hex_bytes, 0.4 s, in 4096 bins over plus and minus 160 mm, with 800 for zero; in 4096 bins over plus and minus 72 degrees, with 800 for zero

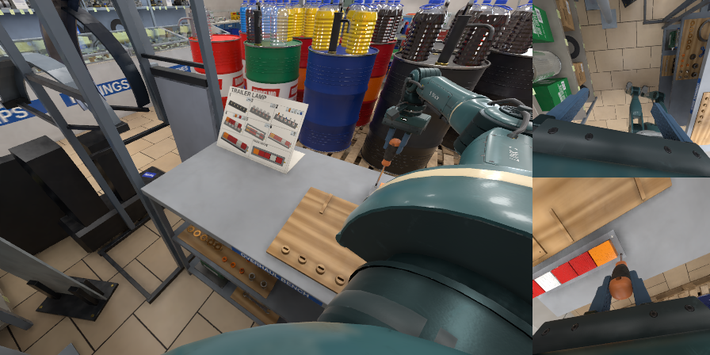R 424 373 598, 1 100 -1, -69 1 73, 31. L -515 120 -33, 1 100 1, 77 -1 64, 110. Base. Head -40 40. Camera 583, 0 65 76, 100 0 0

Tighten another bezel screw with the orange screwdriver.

7FC7FE8438037FF9F3CE1800800800800800800000800800800800800
